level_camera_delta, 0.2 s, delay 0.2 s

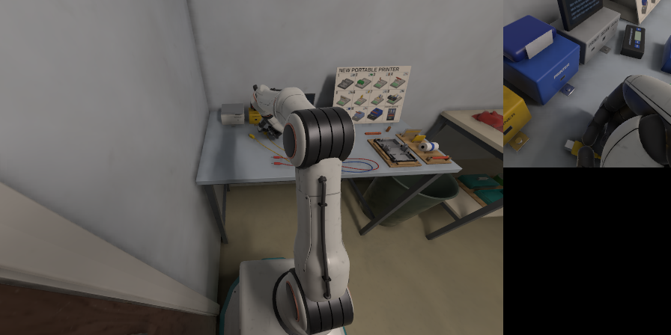R 78 548 778, -33 89 32, 92 23 31, 0, tips 24 52 154, 27 76 157, 9 61 105, -14 57 94, -30 56 85. Base. Camera 562, 0 73 68, 100 0 0

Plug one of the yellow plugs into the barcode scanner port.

R499503501507500477500t500506500i500498500m500500500r500500500l500500500 B500500500
